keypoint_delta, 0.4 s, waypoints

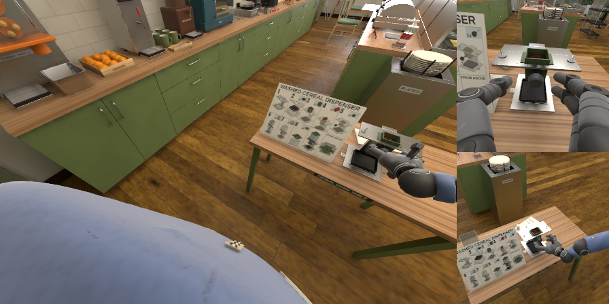R 649 497 391, 51 43 75, 83 0 -56, 78, tips 0 -51 177, 15 49 178, -15 49 178. Base. Camera 686, -1 78 63, 100 1 0

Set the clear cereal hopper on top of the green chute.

R519376606442534516538532450t500471500i500530500m500530500 B500500500
